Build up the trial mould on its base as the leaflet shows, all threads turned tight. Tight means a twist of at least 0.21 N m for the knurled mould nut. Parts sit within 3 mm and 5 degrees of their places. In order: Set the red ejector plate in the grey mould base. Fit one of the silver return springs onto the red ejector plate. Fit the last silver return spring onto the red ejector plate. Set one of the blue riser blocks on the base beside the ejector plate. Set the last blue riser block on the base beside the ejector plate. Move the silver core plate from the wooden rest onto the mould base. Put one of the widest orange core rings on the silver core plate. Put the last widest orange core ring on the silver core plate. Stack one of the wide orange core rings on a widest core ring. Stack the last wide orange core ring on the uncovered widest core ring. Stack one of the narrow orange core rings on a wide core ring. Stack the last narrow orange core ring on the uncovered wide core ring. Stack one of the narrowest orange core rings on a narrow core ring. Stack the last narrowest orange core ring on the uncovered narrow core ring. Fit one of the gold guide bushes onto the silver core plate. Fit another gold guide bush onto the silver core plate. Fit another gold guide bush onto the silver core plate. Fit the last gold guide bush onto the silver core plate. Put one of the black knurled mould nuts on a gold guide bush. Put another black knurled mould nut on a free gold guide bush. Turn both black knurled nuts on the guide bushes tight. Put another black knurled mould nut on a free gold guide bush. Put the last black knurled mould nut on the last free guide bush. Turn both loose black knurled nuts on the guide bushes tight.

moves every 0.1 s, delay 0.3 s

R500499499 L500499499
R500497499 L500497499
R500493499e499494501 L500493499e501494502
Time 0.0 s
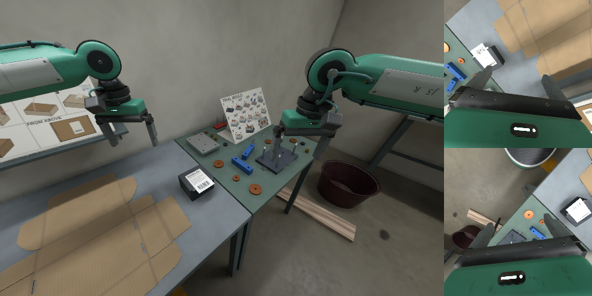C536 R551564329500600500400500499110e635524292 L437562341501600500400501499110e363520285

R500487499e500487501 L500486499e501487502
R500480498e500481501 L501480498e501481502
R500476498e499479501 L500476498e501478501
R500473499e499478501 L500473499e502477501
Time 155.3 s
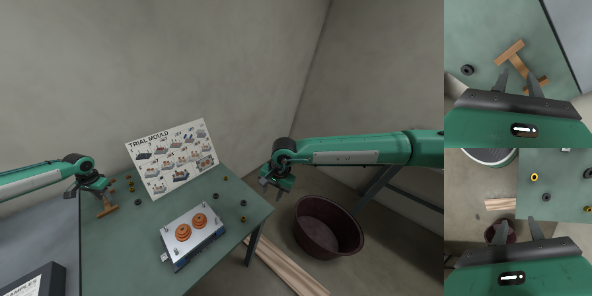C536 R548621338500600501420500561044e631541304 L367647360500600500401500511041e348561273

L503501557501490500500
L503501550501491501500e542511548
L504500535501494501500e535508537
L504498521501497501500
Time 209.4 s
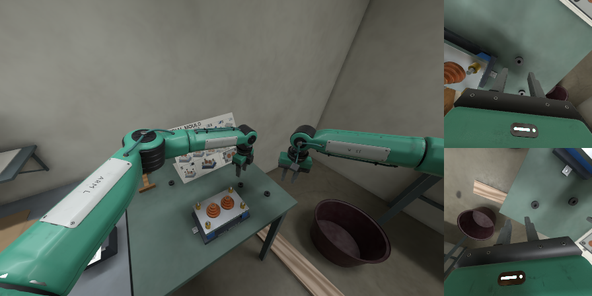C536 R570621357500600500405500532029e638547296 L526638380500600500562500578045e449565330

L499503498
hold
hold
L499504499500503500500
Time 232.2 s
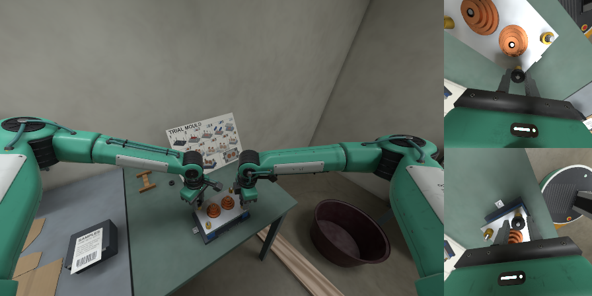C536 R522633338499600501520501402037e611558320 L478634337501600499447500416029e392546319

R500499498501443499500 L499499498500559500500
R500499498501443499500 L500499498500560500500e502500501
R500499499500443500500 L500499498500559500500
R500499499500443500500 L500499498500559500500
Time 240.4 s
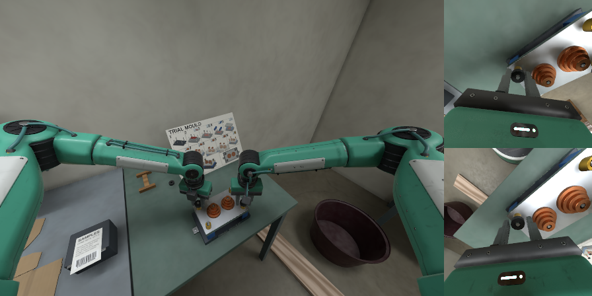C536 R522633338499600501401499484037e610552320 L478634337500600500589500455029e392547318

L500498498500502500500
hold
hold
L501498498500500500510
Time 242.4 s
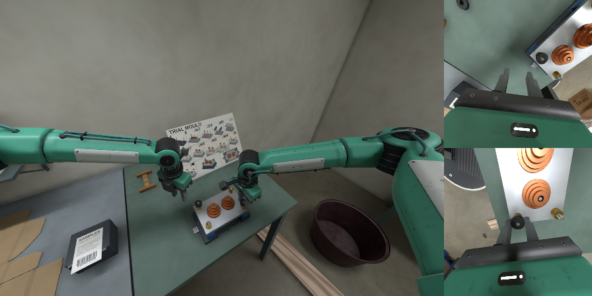C536 R523633338500600500465500594028e610553320 L459621337501600500592499462037e374541306

R498499499501558501500e501502500 L500499499500500500500
R498499499501558501500
R498499499501558501500
R499499500501557501500e500501500
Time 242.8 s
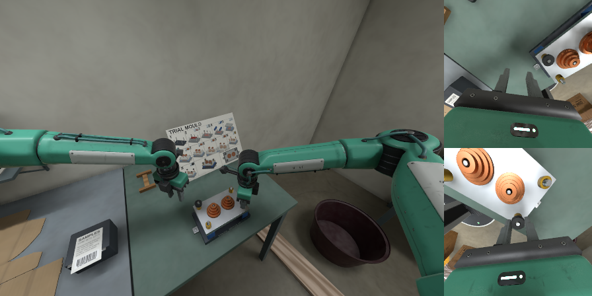C536 R523633338500600500547500588028e610554320 L458621337500600500594500465037e374541305

R499499500501557501500
R499499500501558501500
R499499500501558501500
R499499500500558501500e501503500
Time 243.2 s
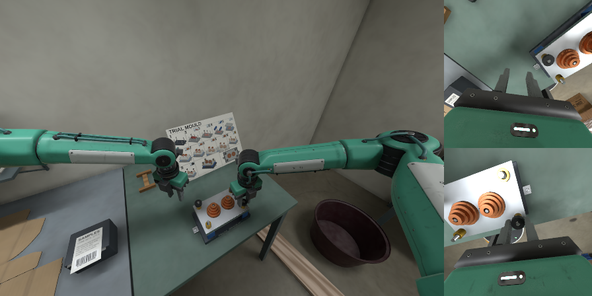C536 R522633338500600500598500522028e611555320 L458621337500600500594500465037e374540305

R499499500500558501500
R499499500501545501500
R499499499501523501500
hold
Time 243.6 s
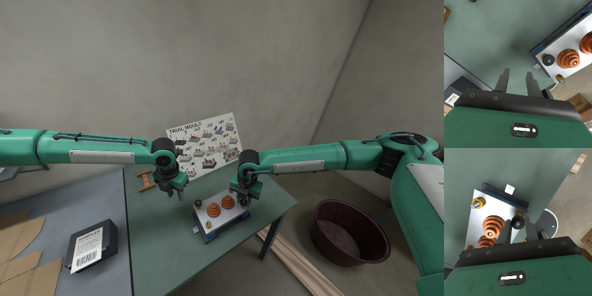C536 R522633338500600500580501440029e611557320 L458621337500600500594500465037e374541305

R500499500500501500500
hold
hold
R500499500500500500510
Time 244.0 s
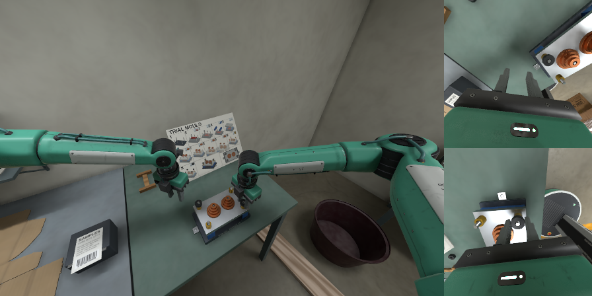C536 R522633338499600501559501419029e611557320 L458621337500600500594500465037e374541305

R500499500500500500508
hold
hold
R501495498
R501489498
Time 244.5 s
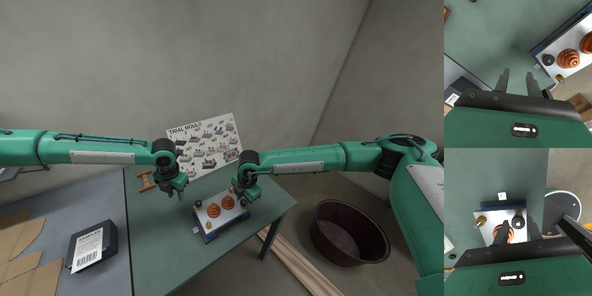C536 R522633338499600501559501419037e611557320 L458621337500600500594500465037e374541305

R504478499
R509464500500499500500e510479493
R518455499500498500500
R529452499500496499500
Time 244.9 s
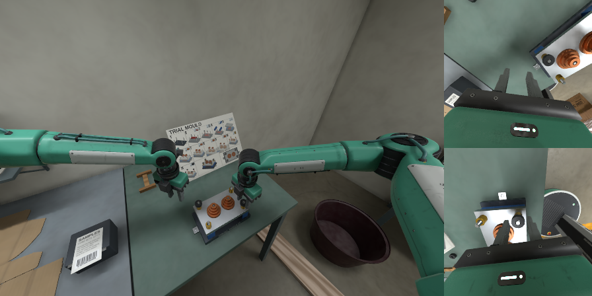C536 R523630338499600501559501419037e612555319 L458621337500600500594500465037e374541305

R534454499499495500500
R534458499499496500500
R527467499499497499500
R517478499500498499500
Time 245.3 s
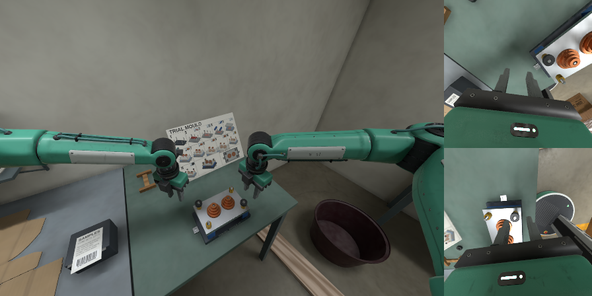C536 R532611338500600501563501422037e623545311 L458621337500600500594500465037e374541305

R508488500
hold
R501499499
hold
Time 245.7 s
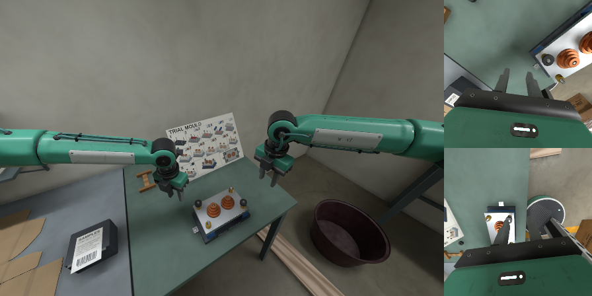C536 R542599338500600501566501425037e629541305 L458621337500600500594500465037e374541305

hold
hold
B500500501
B503496509
B509489523
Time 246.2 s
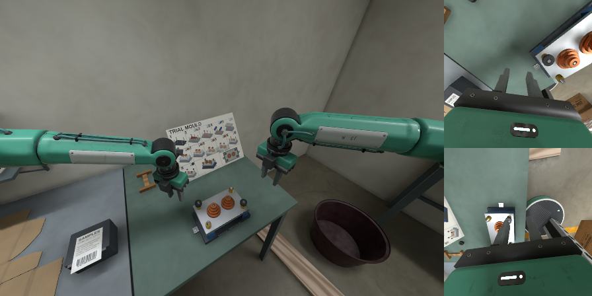C536 R542598338500600500566500424037e629541305 L458621337500600500594500465037e374541305

B516482540
B522476553
B526472562
B528470567
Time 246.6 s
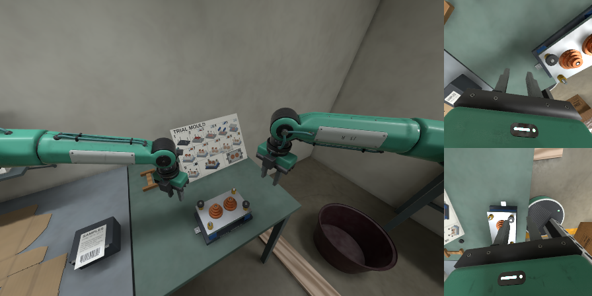C535 R543598339500600501566500424037e629541306 L458621338500600500594500465037e374541307

L500499498 B527471568
B525473563
B522476554
B517481542
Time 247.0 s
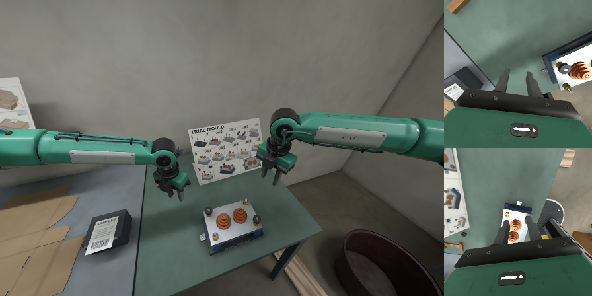C536 R542598338500600500566500424037e629541305 L458621337500600500594500465037e373541305

B510488527
B505495512
B507494511
B516488522
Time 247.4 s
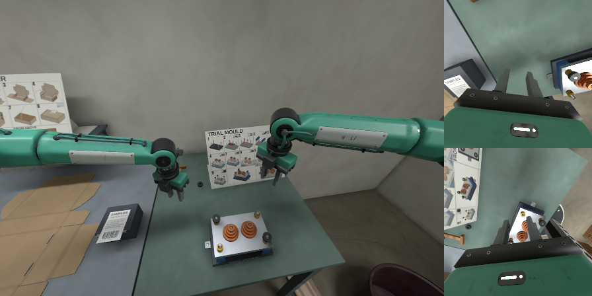C536 R542598338500600500566500424037e629541304 L457621337500600500594500465037e373541304

B528479538
B538471549
R502502503 B545466558
B548464564
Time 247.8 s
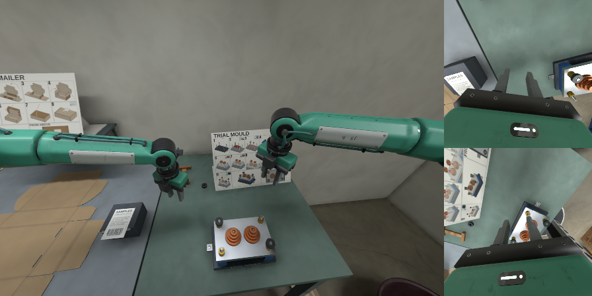C535 R543598339500600501566500424037e630541307 L458621338500600500594500465037e375541308

B548465565
B546466562
B541470555
B533475545
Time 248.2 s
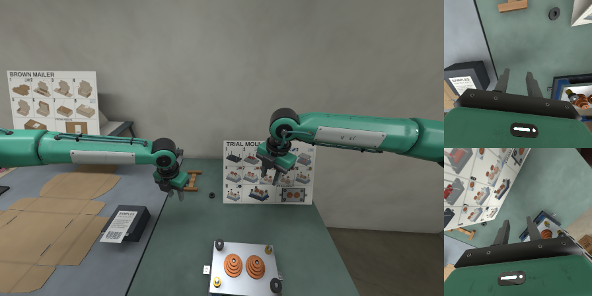C536 R542598338500600500566500424037e628541305 L457621337500600500594500465037e373541305

B523482532
B512491517
hold
hold
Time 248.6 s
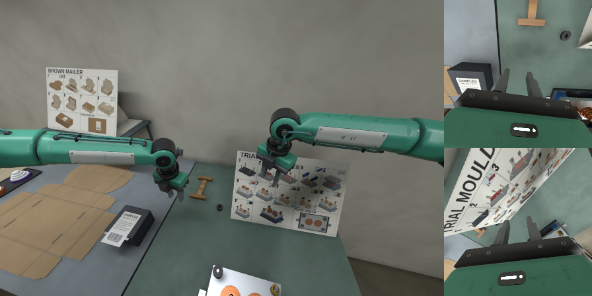C536 R542598338500600500566500424037e628541304 L457621336500600500594500465037e373540304

hold
hold
hold
hold
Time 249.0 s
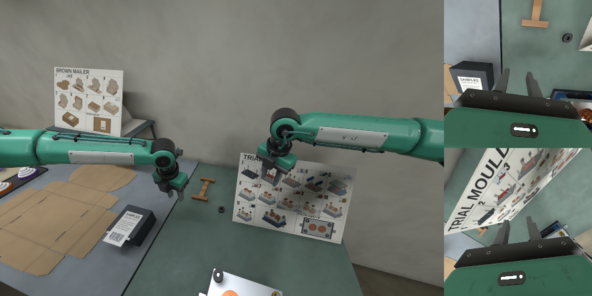C536 R542598338500600501566500425037e630541306 L458621337500600500594500465037e374541306

hold
R500498498
R500492499
R500483500
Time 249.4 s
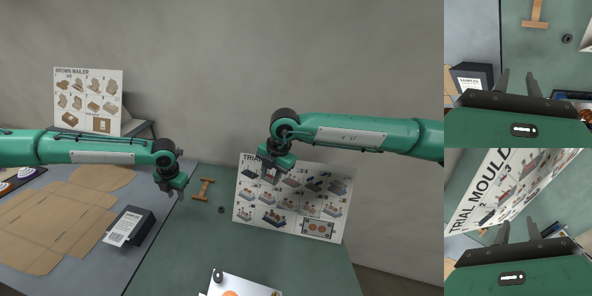C536 R542598338500600500566500424037e629541305 L458621337500600500594500465037e374541305

R504469500499502501500
R511460501499505502540
R529468504497512505540
R547483508494519508540
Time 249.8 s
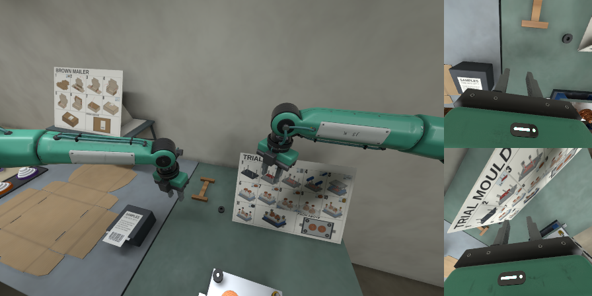C536 R543591338500600500565500424037e629538304 L458621337500600500594500465037e374541305

R558494510494523511530
R559499511495523511500e535515458
R558500512496523511500
R556498512497523512500
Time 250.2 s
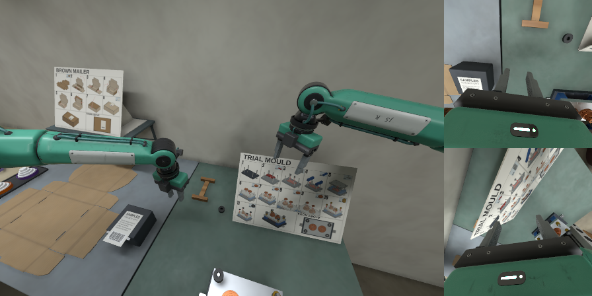C536 R560582342488599495544501410087e642541291 L458621337500600500594500465037e374541305

R557498513498523512500
R557498513499523512500
R557498514500524512500
R557498514501524512500
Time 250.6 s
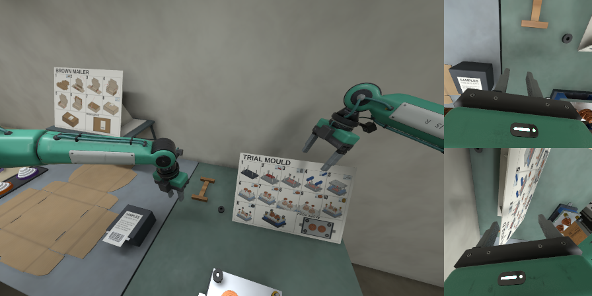C536 R586582348468595497510501401087e654548273 L458621337500600500594500465037e373541305

R557498515503523512500
R557498515504523511500
R558499516504523511500
R555504515505522510500
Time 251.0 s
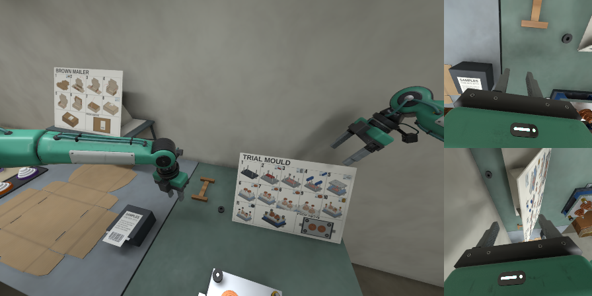C536 R611581355452587513475500403087e659554259 L458621337500600500594500465037e373541306

R540523511505517507500
R523543506503510504500
R509551502
R502548500
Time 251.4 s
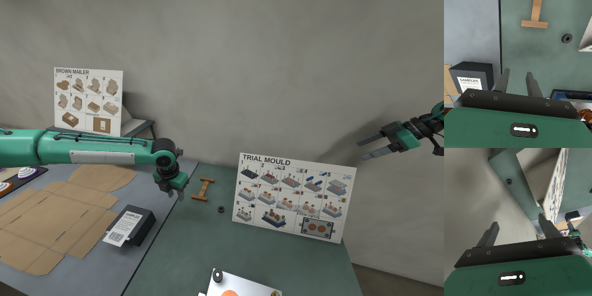C536 R634585361447578534446500416087e661557250 L457621337500600500594500465037e373541306

R499536499
R498521498
R498509498e500497502 Le501501501
hold
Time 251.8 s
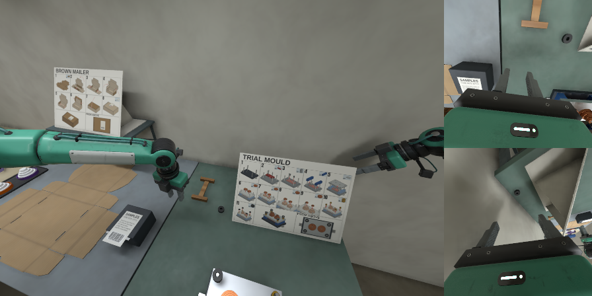C536 R636606362447576536444500417087e661560249 L457621337500600500594500465037e373541305

hold
hold
R494504502
R489510505
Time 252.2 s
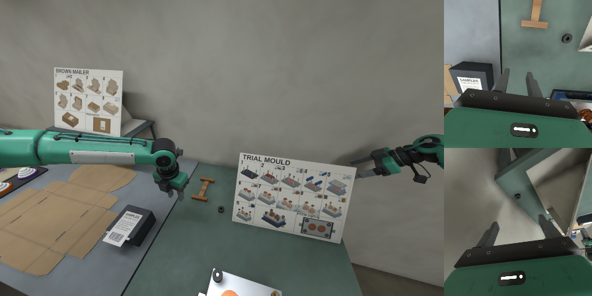C536 R636608362447576536444500417087e661559249 L457621337500600500594500465037e373541306

R482518507
R478524508
R477526509
R477526509
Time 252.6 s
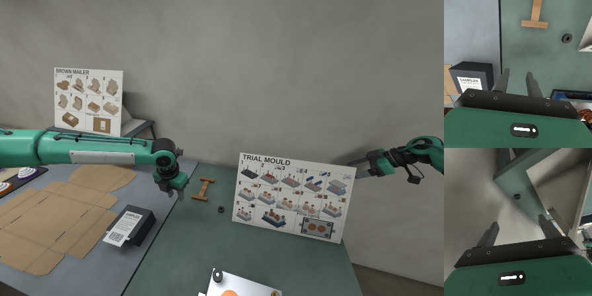C536 R632613364447577536444500417087e661560252 L457621337500600500594500465037e373541306

R476526509
R476526509
R476525507
R475525506
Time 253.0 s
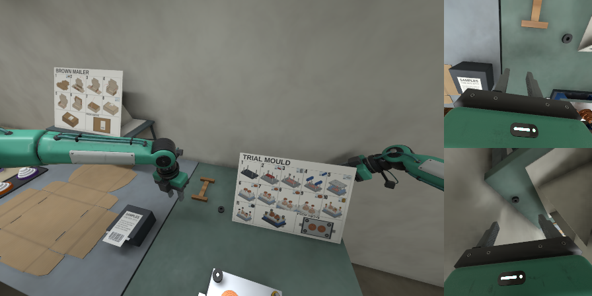C536 R622625369447576536444500417087e659562258 L457621337500600500594500465037e373541306

R476525508
R477525509
R482520509
R487513507
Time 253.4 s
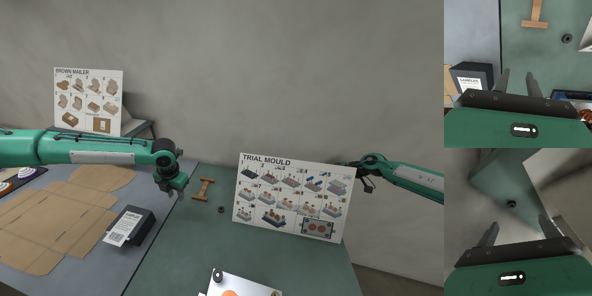C536 R612637373447576536444500417087e657565266 L458621337500600500594500465037e373541306

R493505503
R497501500
hold
hold
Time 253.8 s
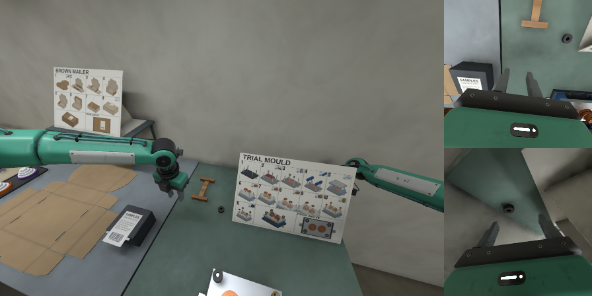C536 R606644376447576536444500417087e655567271 L458621337500600500594500465037e373541305

R496504501
R492510503
R491515503e494503512
R493518502
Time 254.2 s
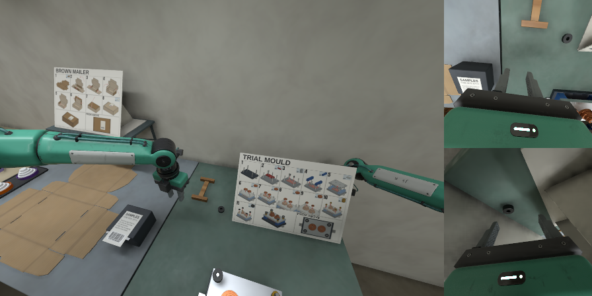C536 R606645376447576536444500417087e654567272 L458621337500600500594500465037e373541306

R495516501
R498513499
R499506499
hold
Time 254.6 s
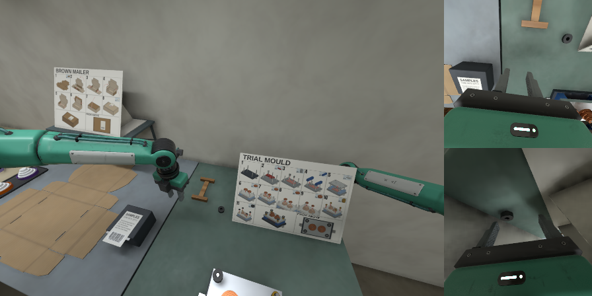C536 R603652377447576536444500417087e652570276 L458621337500600500594500465037e373541305

hold
R500499499500500499460
R500499499500500499460
R499498499500500500460
R499498499500500500460
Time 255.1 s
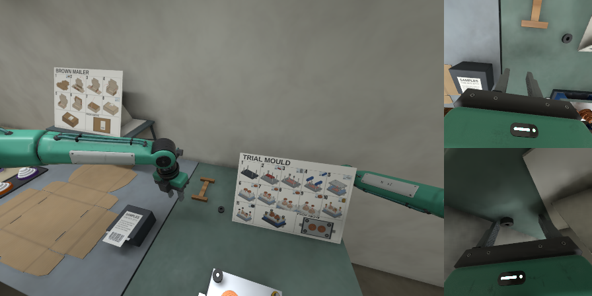C536 R603654378447576536444500417087e652571276 L458621337500600500594500465037e373541305

R499499499500500500460
R499499499501500500472
hold
R499499499500500500500
